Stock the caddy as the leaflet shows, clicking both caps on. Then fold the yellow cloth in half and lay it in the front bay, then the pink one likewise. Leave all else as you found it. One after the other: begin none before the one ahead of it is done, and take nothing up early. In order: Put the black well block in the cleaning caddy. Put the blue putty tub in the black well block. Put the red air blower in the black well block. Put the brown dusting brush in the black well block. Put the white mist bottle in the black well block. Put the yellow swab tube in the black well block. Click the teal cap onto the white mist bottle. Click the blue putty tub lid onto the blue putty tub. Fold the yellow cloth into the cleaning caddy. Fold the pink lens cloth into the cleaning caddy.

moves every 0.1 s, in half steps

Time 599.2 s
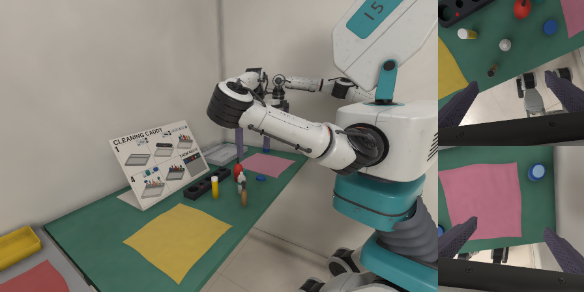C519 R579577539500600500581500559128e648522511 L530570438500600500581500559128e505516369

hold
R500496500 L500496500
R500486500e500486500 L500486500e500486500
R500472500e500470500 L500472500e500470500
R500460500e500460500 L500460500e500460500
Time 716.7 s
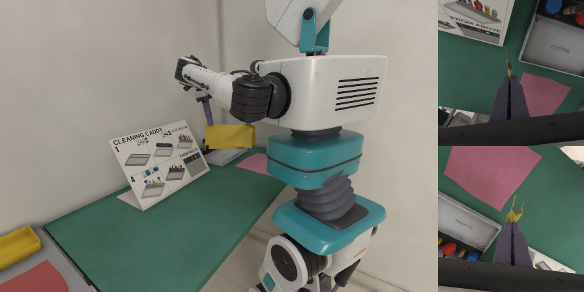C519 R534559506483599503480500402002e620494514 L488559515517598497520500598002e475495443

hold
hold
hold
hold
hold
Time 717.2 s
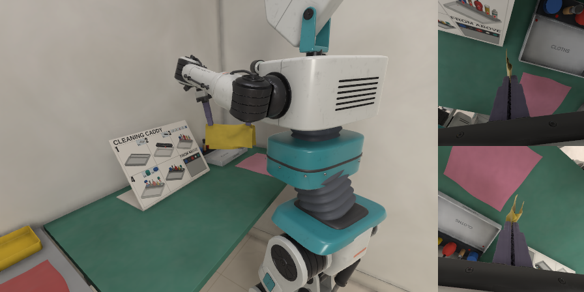C519 R534559506483598503480500402002e620494514 L488559515517598497520500598002e475495443

hold
hold
hold
R502506526505490497500 L498506509505488497500
R503512551511478495500 L495512515511474494500
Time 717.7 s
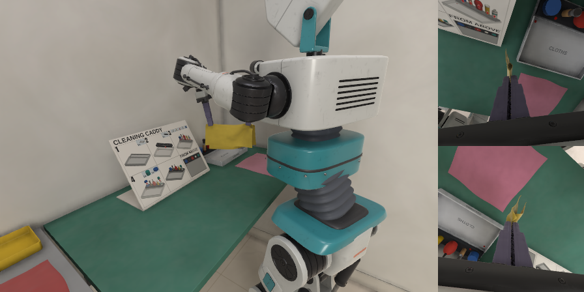C519 R534560510484599505485503401002e620494514 L488560516519598500514497599002e474496442

R501516561513474493500 L494514518513470493500
R501514561513476495500 L496512517513470495500
R499512562513476495500 L500512518513470495500
R497512562514474497500 L501514516513470495500
R495514562516474497500 L501514516513470495500
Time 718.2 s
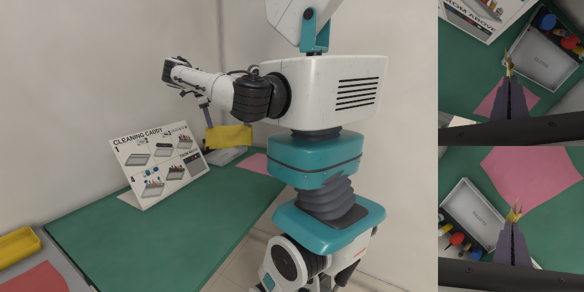C519 R534564527487598513510515402002e618497514 L487564521521596518485485598002e466496435

R495514562516474497500 L500514518514470497500
R495514561516474499500 L502512518514470499500
R495514561514474499500 L504512518514470499500
R493512561515474501500 L506512519514470499500
R491512559515474501500 L506514519514470499500
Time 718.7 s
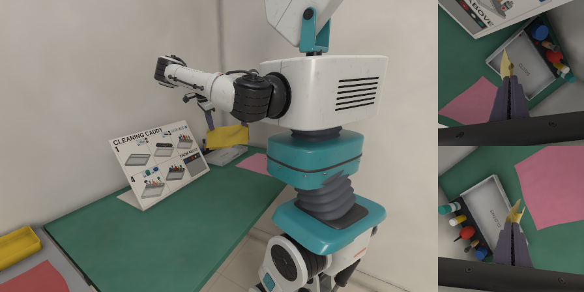C519 R533568544483596523534527410002e618500515 L489568526514592535458473587002e461495430

R491514559515474501500 L506514519515468501500e503480495
R489514560515474503500 L508512519515468501500
R489512560515474503500 L511512520513468501500
R486512558515474503500 L511514520513468503500
R484514557515474505500 L513514520513468505500
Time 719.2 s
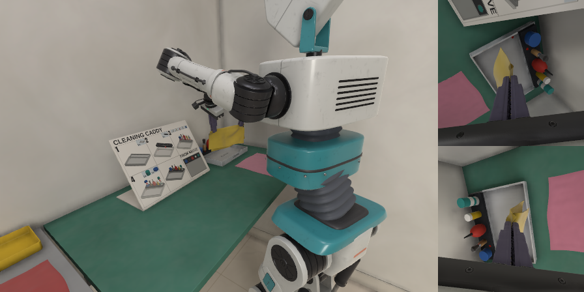C519 R529572560475592530554539426002e617505515 L491572532500587549435462566002e464490431

R484514557515474505500 L513514522513468503500
R486514556515474505500 L513512524513468503500
R483512555514472507500 L513514522513468505500e538498533
R483512555514472507500 L515512523513468505500e536512535
R483512551512474508500 L515512523511470506500e541514536
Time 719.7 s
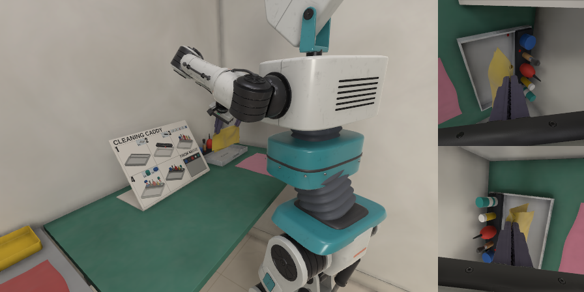C519 R525575575462586533568550447002e616511516 L495575538481580556421453540002e474488439

R488508531507484505500 L509508514507480505500e530508524
hold
R500498500
hold
hold
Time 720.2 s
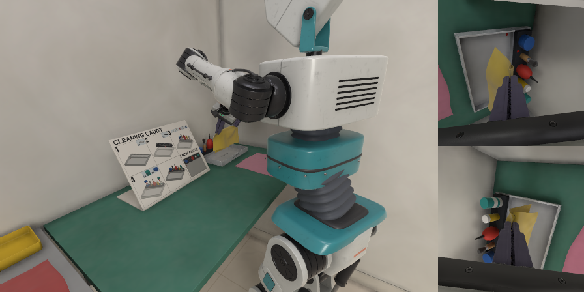C519 R524576578459585533570552451002e615513516 L496576539476579557420451534002e478490443

hold
hold
R500500500502500500500
hold
R498500502500500502500 L498500502
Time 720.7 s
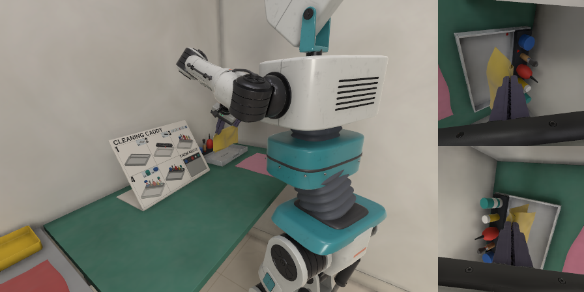C519 R524576578459585533570553452002e615513516 L496576539476579557420451534002e478490443

R475504518506500509500 L475504518506496507500
R447512538512500516500 L447512538512492516500e501538514
R429520548517500521500 L431518548514490519500e500554516
R427518551517500523500 L429518550515490521500e501562516
R447524538517500521500 L447524538514492519500e508558517
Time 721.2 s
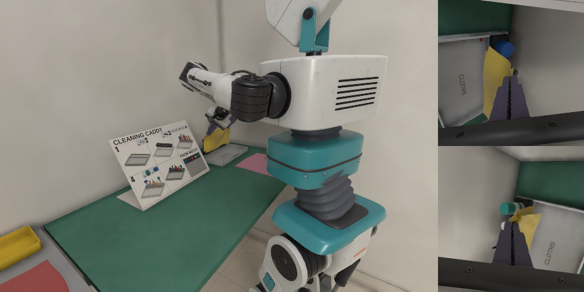C519 R509580588446573542561568459002e605520514 L481580550461568562426436523002e479500446

R470536523514500517500 L470536523511492514500
R490548508508500510500 L491546506508496508500
R505552497503500505500 L507550494505498505500
R519552486500500498500 L519554484500500500500
R530552479496500493500 L528552479495504495500
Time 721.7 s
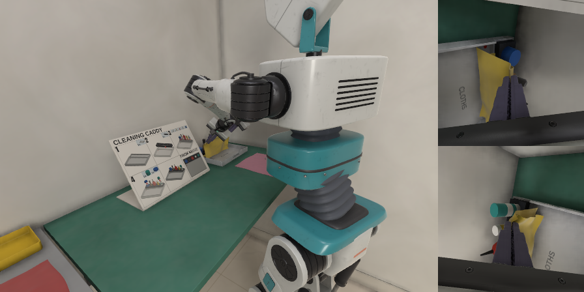C519 R509593588443569545557573462002e605529512 L482593549456564564429432519002e482511449

R534550476492500490500 L534550476492506490500
R536550476491500488500 L535550474491504488500
R537546473491500488500 L537546473494504489500
R539544473492500490500 L537542473494504491500
R537538473492500492500 L537538473494504491500e502508502
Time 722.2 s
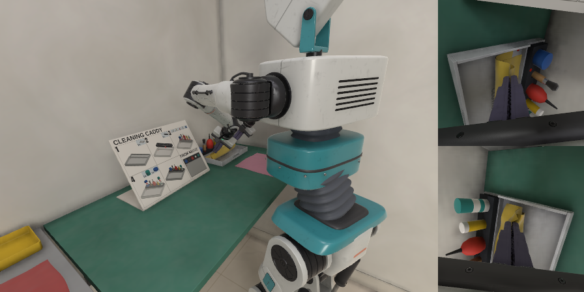C519 R519606581450577539564563456002e611531513 L491606542466572561424441526002e481516449

R537536473494500491500 L537536473494504491500
R537534473494500491500 L537536473494504493500
R537534473494500493500e524496505 L537534473494504493500
R525524482497500495500e515496503 L525522482
R511508494
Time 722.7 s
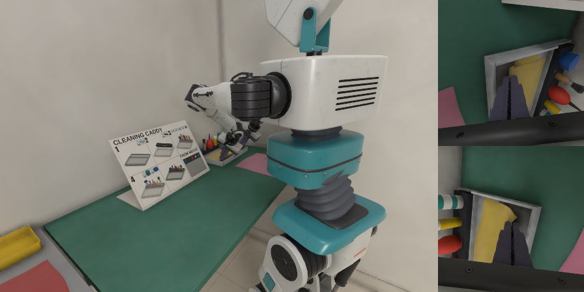C519 R528614575455582536567558454002e618531514 L500614536471576559421446531002e481518449

hold
hold
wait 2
R498500500500500500512 L500500500500500500512
hold
hold
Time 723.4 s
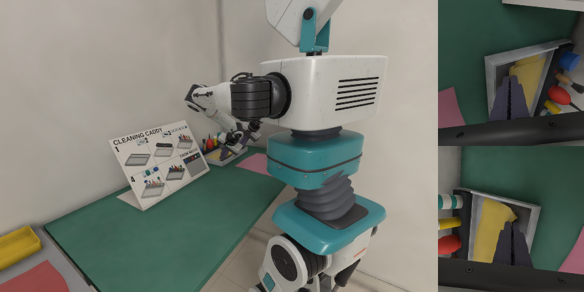C519 R528614575455582536568557454002e618531514 L500614536471576559421446531002e481519449

hold
hold
hold
R503492495 L503492495
R509474486 L510474488
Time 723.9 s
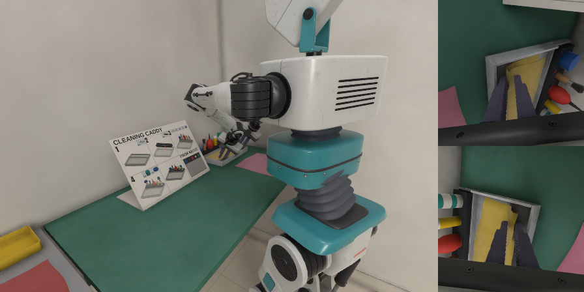C519 R528612574455582536568557454014e618531514 L500612535471576559421446531014e481518449

R516456480500500500506 L516456480500500498506
R520450477498500498500 L517448476498502498500
R520444477495500495519 L519444475495502495519
R519434475492500490500 L518436478492504490500e480440482
R519426473488502484526 L519428475489508486512
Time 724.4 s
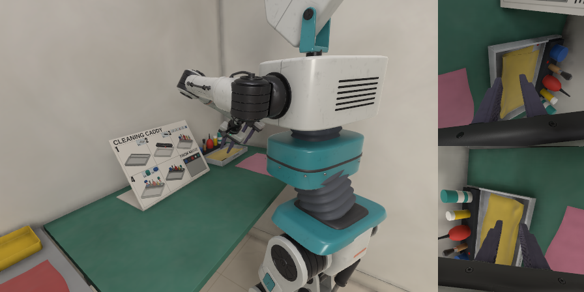C519 R533597568460585533570552451043e627521516 L505596529477580556420452535043e476506446

R517422474488500482500 L519422475488508484500
R514434479488500484500 L516434478491506486500
R510466488 L510466490494504493500
R503492497497500497500
R500502500 L500502502
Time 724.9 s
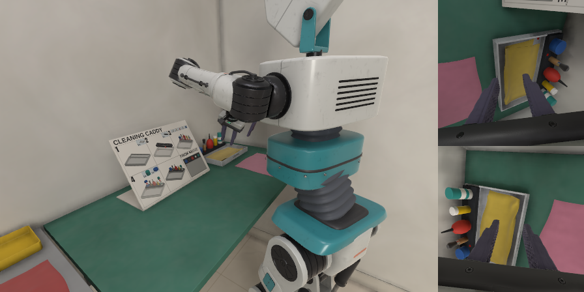C519 R536586564468591528574542448046e626513516 L508586526486584553418461541046e471497440

hold
R513508493496500499500 L511508494495502497500
R548530477486502493500 L544530476486506493500
R578548462477504487500 L572548464477512489500
R589554456472504486500 L583554459475514487500
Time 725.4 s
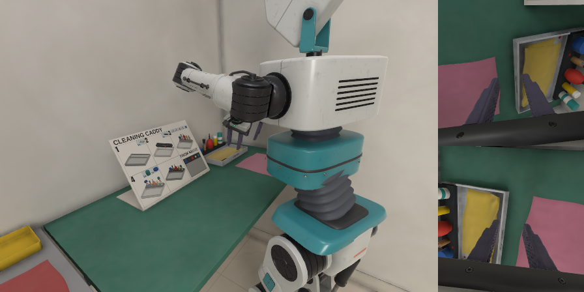C519 R548593558474595517575531442046e631515516 L519593520494590542418471550046e473500443

R588554454472502486500e542510495 L583554457475512487500e530526526
R588552454472502486500e538510494 L582552455473512488500
R588552454473502488500e539514491 L583550457473512488500
R586552454473502488500 L581552458475510487500
R575550461477500489500 L569552462479508488500
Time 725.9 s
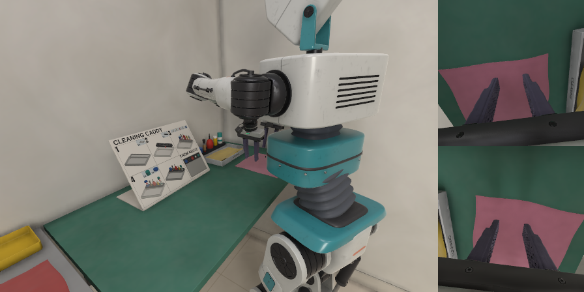C519 R571607546485599493577506436046e642519514 L541607508508598519422494563046e483509450

R552552474484500491500 L545552474484506493500
R528546486490500494500 L524542487491502496500
R511524494 L509524494
hold
R500500500
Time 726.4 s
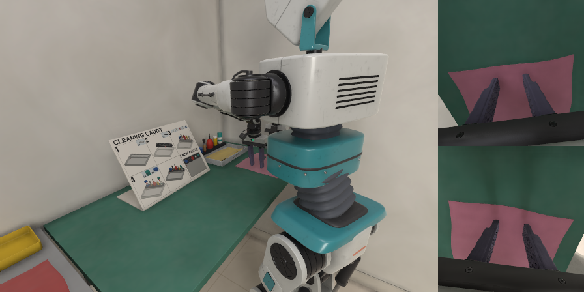C519 R577614543489598487577500436046e644522513 L546614505511598513423500564046e487516452

hold
R500506500 L498504502
R500518500 L497518503500502500500
R500528498 L497528503
R498524500 L498524502
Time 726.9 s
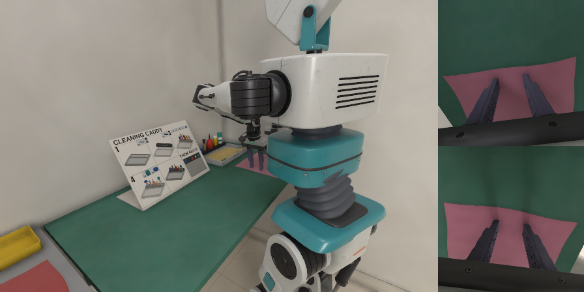C519 R577619542489598486577500436046e643524513 L545619506511599513424500565046e488519452

R500516502 L500514502
hold
hold
R500506500500500500490 L500506500500500500490
R500508500500500500490 L500506500500498500490
R500508500500500500490 L500506500500500500490
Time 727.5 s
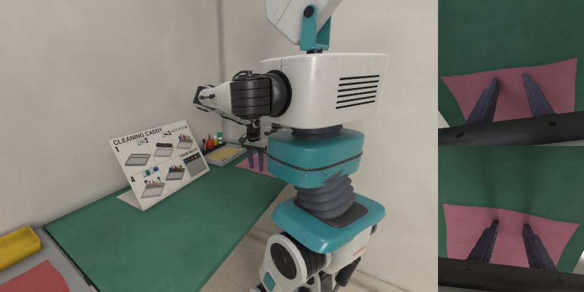C519 R577619543489599487577500436045e642525513 L545619506511598514423500564046e488520452

hold
R500508500500500500490 L500506500500500500490
R500508500500500500490 L500506500500498500490
R500508500498500500490 L498506500500500500490
L498506500500502502490
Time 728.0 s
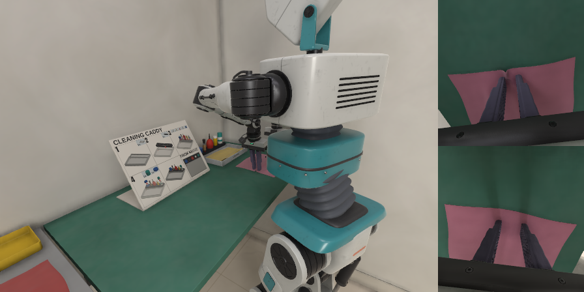C519 R576619543489598486577500436028e642525513 L546619506511598514424500565018e488520452

L498506500500500502490
R502508500500500500490
R502508500500500500490
R502508500500500500490 L500506498498500500495
R502508500500500500491 L500506498498500500495
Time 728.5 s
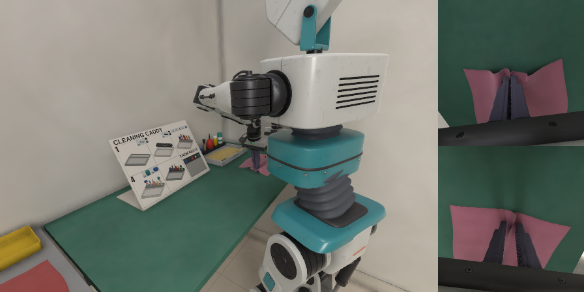C519 R576619542489598487577500436010e642525513 L545619506511598514424499564003e488519452

R502508500500500500491
R500508502500500500495
R500508502500500500495
R500508502500500500495
hold
hold
